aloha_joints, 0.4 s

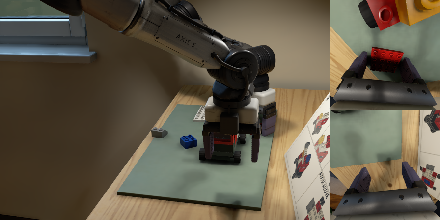R joints 74 29 -113 74 83 -56 -53, 561 -202 112, 0 0 -100, 97 23 0, 77. L joints 25 8 -37 69 22 -86 -82, 505 117 22, 0 0 -100, -92 38 0, 80. Torso joints 496. Base. Camera 842 -959 537, -45 81 -38, 88 47 -6
[0.439, 0.148, -0.644, 1.211, 0.375, -1.499, -1.437, 0.85, 1.289, 0.504, -1.978, 1.296, 1.454, -0.986, -0.919, 0.82, 0.496, 0.000, 0.000, 0.000]

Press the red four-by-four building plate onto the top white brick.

[0.439, 0.148, -0.644, 1.211, 0.375, -1.499, -1.437, 0.53, 1.289, 0.504, -1.978, 1.296, 1.454, -0.986, -0.919, 0.82, 0.496, 0.000, 0.000, 0.000]
